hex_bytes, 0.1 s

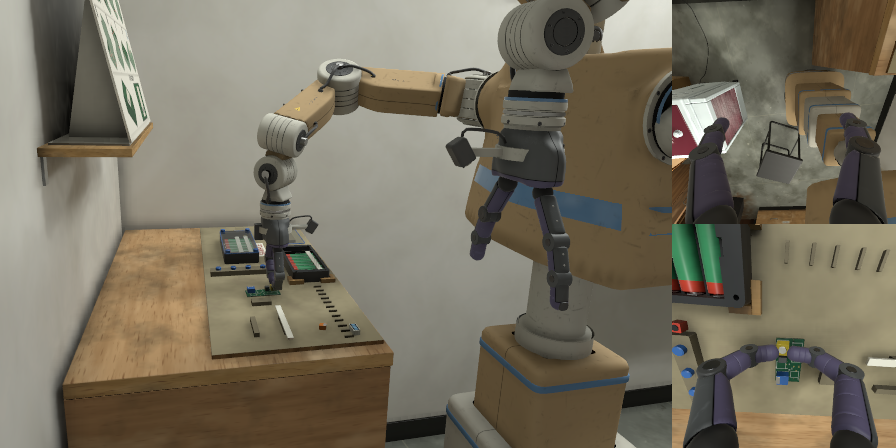R -109 396 1016, 0 100 0, 30 0 -96, 8, tips 0 -14 130, 0 11 130. L 196 180 538, 0 100 0, -27 0 96, 126, tips 0 75 146, 0 -74 147. Base. Camera 413, 1 25 97, 100 -4 0

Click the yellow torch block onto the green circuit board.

80180781081F7FA801FFF8008008008008008007FC7FB800800800800000800800800800800800800800800
